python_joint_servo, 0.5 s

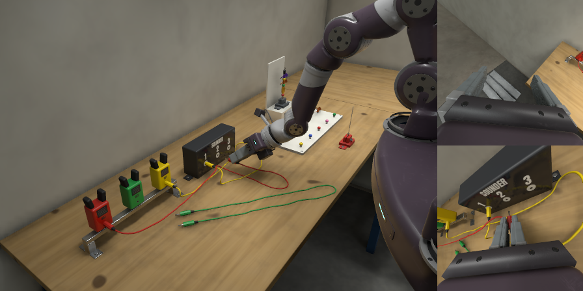R joints 27 15 94 54 -34 -36 -137, 490 -328 50, 77 -3 -64, -35 -85 -39, 10. L joints 73 -9 57 123 -64 -53 -170, 301 421 232, 82 21 -53, 25 -97 0, 94. Torso joints 767. Base. Camera 288 582 622, 24 -84 -49, -97 -26 -2
right.servo_j([0.477, 0.267, 1.635, 0.951, -0.597, -0.625, -2.400])
right.gripper.move(0.010)
left.servo_j([1.269, -0.156, 0.987, 2.148, -1.114, -0.929, -2.969])
left.gripper.move(0.094)
torso.move(0.767)
base.move(0.000, 0.000, 0.000)

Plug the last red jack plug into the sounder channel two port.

right.servo_j([0.474, 0.377, 1.503, 0.950, -0.622, -0.607, -2.376])
right.gripper.move(0.000)
left.servo_j([1.270, -0.150, 0.997, 2.141, -1.109, -0.933, -2.978])
torso.move(0.770)
